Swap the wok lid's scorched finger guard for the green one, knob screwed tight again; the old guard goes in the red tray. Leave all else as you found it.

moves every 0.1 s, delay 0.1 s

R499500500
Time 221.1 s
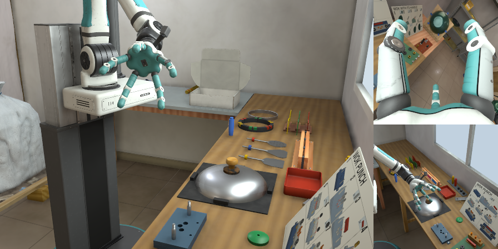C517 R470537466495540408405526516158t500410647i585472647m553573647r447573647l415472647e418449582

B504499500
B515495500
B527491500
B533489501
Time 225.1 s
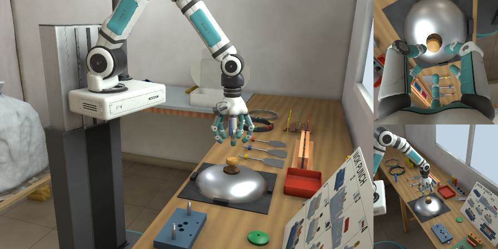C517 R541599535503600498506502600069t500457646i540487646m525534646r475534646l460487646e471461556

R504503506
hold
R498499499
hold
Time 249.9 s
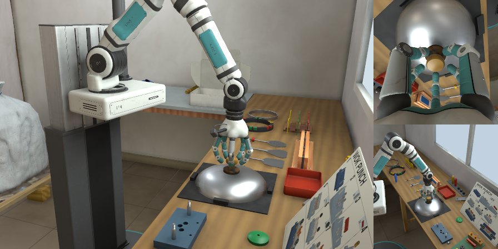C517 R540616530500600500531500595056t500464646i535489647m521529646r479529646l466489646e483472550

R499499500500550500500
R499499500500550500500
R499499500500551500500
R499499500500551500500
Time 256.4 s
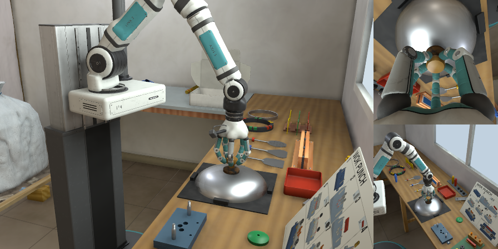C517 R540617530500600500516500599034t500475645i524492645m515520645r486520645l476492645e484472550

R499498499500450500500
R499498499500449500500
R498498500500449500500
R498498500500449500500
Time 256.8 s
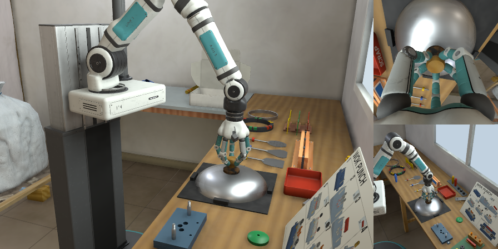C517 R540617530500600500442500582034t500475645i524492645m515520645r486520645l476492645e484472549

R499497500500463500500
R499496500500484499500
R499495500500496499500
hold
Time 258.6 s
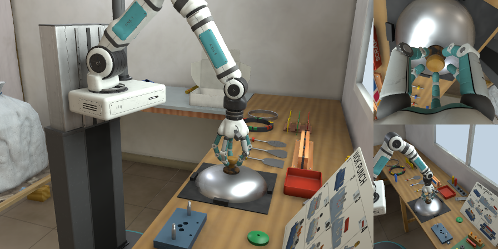C517 R540616530500600500449500586056t500464646i534489646m521529646r479529646l466489646e483472550

R498498499500551500500
R498499499500551500500
R499499500500551500500
R499499500500551500500
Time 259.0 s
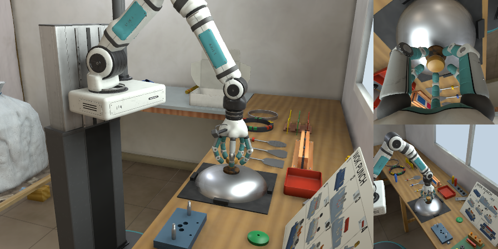C517 R540616530500600500524500597057t500464646i535489647m522529647r478530646l465489647e483471550

R499499500500551500500
R499499500500551500500
R499499500500550500500
R499499500500550500500
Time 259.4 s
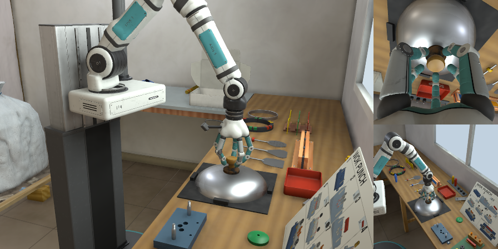C517 R540616530500600500586500551057t500464646i535489647m522529647r478530646l465489647e483472550

R498499500500551500500
R498499500500551500500
R499499499500551499500
R499499499500551499500
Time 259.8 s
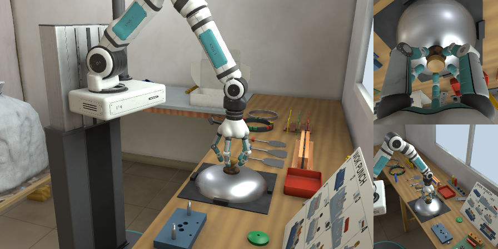C517 R540616530499600500597501476057t500464646i535489647m522529647r478530646l465489647e483472550

R499499500500551500500
R499499500500551500500
R499499500500550500500
R498499500500550500500
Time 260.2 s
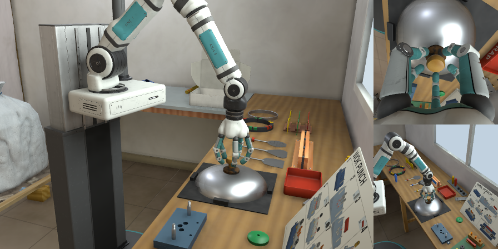C517 R540616530500600500552500415057t500464646i535489647m522529647r478530646l465489647e483472550

R499499500500551499500
R499499500500551499500
R498499500500551500500
R498499499500551500500
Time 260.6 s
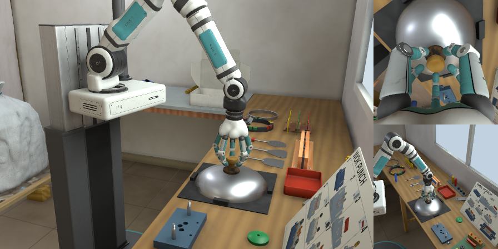C517 R541616530500600500477500403057t500464646i535489647m522529647r478530646l465489647e483472550

R499499499500550500500
R499499500500550500500
R499499500500551500500
R499499500500551500500
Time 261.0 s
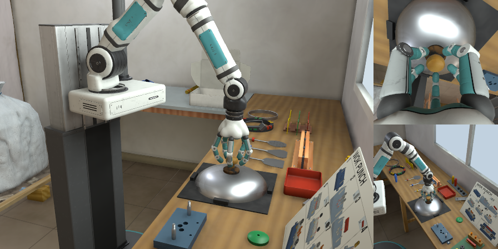C517 R540616530500600500415500447057t500464646i535489647m522529647r478530646l465489647e483472550

R499499500500551500500
R499499500499537500500
R499499500499516500500
hold
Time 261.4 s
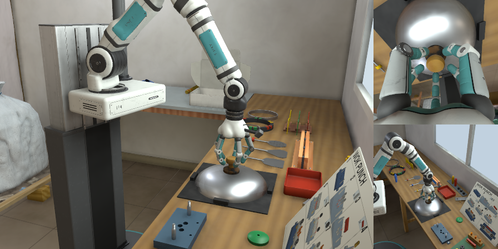C517 R540616530499600500401499514057t500464646i535489647m522529647r478530646l465489647e483472550

hold
Rt500501501i498501500m498498500r500499501l502500500
R498500500500499499500t500505501i495502500m496495500r503496501l506501500
R498500500500498499500t500508500i492503500m494493500r505494500l509502500
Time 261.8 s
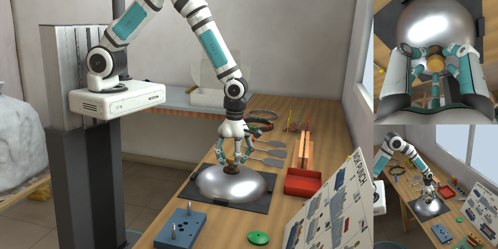C517 R540617530500600500401500517056t500464647i534489647m521529647r478530647l466489647e483472550

R499500499500498500500t500510500i490503500m494491500r506492500l511503500
R499500499500497500500t500506500i495501500m497495500r503495500l505502500
R499500500500495500500t500505500i495502500m497496500r503496500l505502500
R498499500500490500500t500502499i498501499m498497499r501498499l503501499
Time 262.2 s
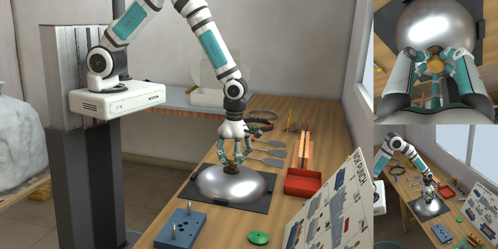C517 R541617530500600500401500512039t500473647i526492647m516522647r483523647l474491647e483472550

R498499500500482500500t500512494i484505492m489485491r510487492l517506491
R498500500500468500500t500521489i472508483m482475482r517477484l529510482
R498499500500456500500t500521488
R498498500500451500500t500520489
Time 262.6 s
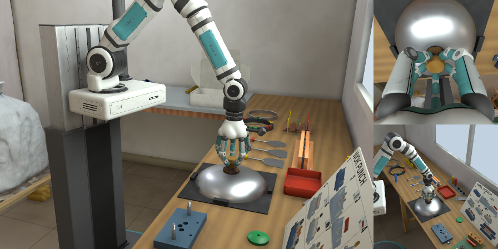C517 R540617530500600500403500474035t500475646i524493646m515521647r485521646l476491646e483472550

R499498500500449500500t500519490i475507486m484477484r515480486l526510484
R499498500500449500500r515479486l527510484
R499498499500449500500
R499498499500449500500
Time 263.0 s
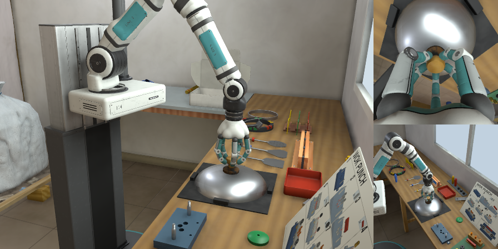C517 R540617530500600500449500414035t500475646i524493646m515521647r485521646l476491646e483472550

R499499499500449500500
R499499500500449500500
R499498500500449500500
R499499499500449500500
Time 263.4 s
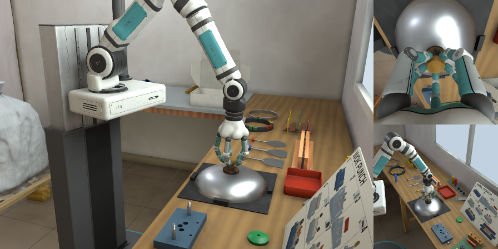C517 R540617530500600500524500403035t500475646i524493646m515521647r485521646l476491646e483472550

R499499499500449500500
R499499500500449500500
R499499500500450500500
R499499500500450500500
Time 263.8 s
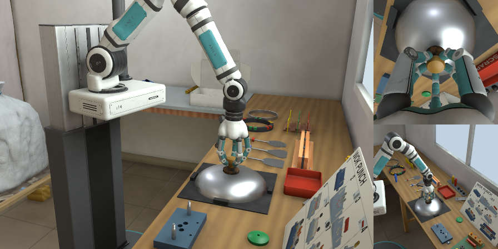C517 R540617530500600500586500448035t500475646i524493646m515521647r485521646l476491646e483472549

R499499500500449500500
R500499500500449500500
R500499500500449500500
R499499500500449500500i475506486l526511484
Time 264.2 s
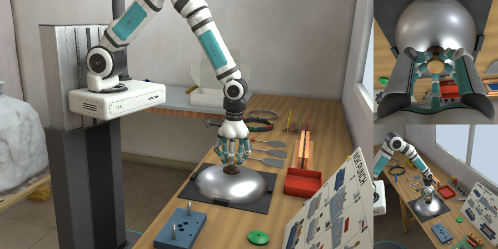C517 R540617530500600500597500523035t500475646i524493646m515521647r485521646l476491646e484472549

R499499500500449499500
R499499500500449499500
R499499500500449500500
R499499500500449500500
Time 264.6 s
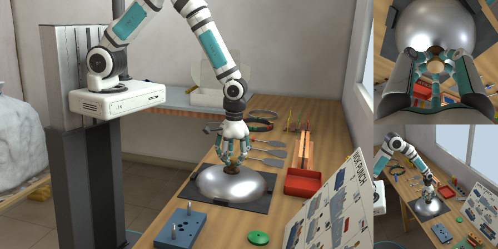C517 R540617530500600500553500585035t500475646i524493646m515520647r485521646l475492646e483472549

R499499500500449500500
R499499500500449500500
R499499500500449500500
R498499500500449500500
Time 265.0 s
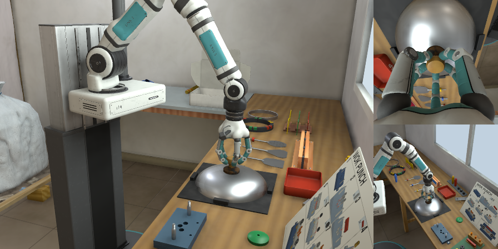C517 R540617530500600500477500597035t500475646i524493646m515520647r485521646l476492646e484472550

R498499500500449500500
R498499500500450500500
R498498500501463500500
R498496500501483500500
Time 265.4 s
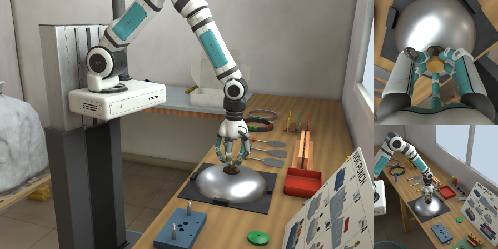C517 R541617530500600500417500556035t500475646i524492646m515520647r485521646l475492646e483472550

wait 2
Rt500518491i476506487m484478485r513480488l525510485
R499497500t500509496i488503495m492489494r507490495l513505494
R499499500500501500500t500499500i499500500m500499500r500499500l501500500
Ri501500500m500501500r500501500l499500500
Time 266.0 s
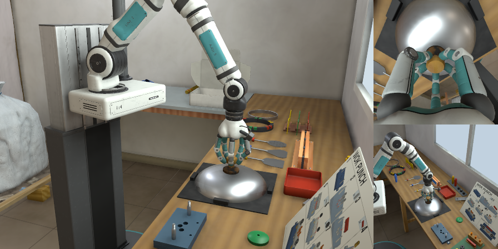C517 R540617530500600500413500549035t500475646i524492646m515521647r485521646l475492647e483472550

R499498500500501500500
Rt500500499i500500499m500500499r500500499l500500499
R499498500500503500500t500499499i501500499m500501499r499500499l499500499
R499498500500511500500t500495499i505498499m503504499r497503499l495498499
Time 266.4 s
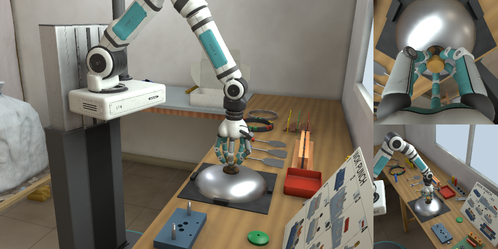C517 R540617530500600500414500550039t500473646i526492647m516523647r484523647l473491647e483472550

R499498500500521499500t500490500i509497500m506508499r493508500l491497500
R499498499500535499500t500492501l493498501
R498499499500546500500i505498501m503504501r497504501
R498500500500551500500m501501500l499500500
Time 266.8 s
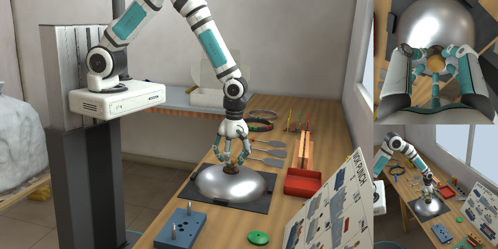C517 R541616530500600500435500576055t500465646i533490646m521528646r479529646l467489646e483471550

R499500500500552500500
R499499500500552500500
R499499500500552500500
R498499500500553500500
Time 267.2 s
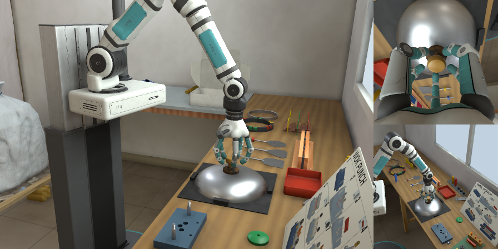C517 R540616530500600500508500600057t500464647i535489647m522529646r478530647l466489647e483471550

R498499500500553500500
R499499500500552500500
R499499500500552500500
R499499500500552500500
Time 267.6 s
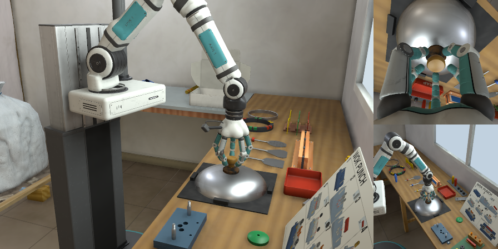C517 R540616530500600500578500563057t500464647i535489647m522529646r478530647l466489647e483471550

R499499500500552500500
R499499499500553499500
R499499499500553499500
R498499500500552500500
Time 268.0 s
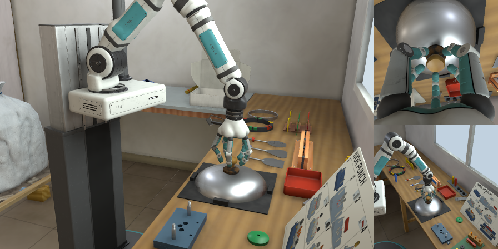C517 R540616530500600500599500488057t500464647i535489647m522529646r478530647l466489647e483472550

R498499500500552500500
R499499500500552500500
R499499500500552500500
R499499500500552499500
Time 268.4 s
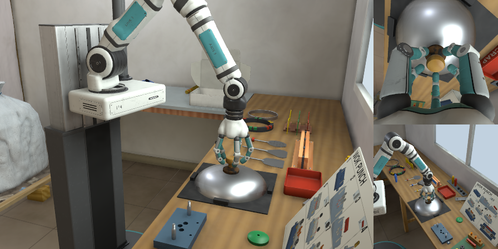C517 R540616530500600500560500420057t500464647i535489647m522529646r478530647l466489647e483472550

R499499499500553499500
R499498499500553500500
R499499500500552500500
R499499500500552500500
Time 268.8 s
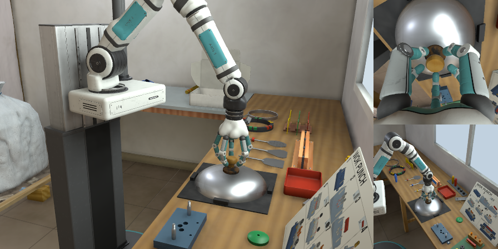C517 R540616530500600500484500401057t500464647i535489647m522529646r478530647l466489647e483472550

R498499500500552500500
R498499500500552499500
R499499500500552499500
R499499500500553500500
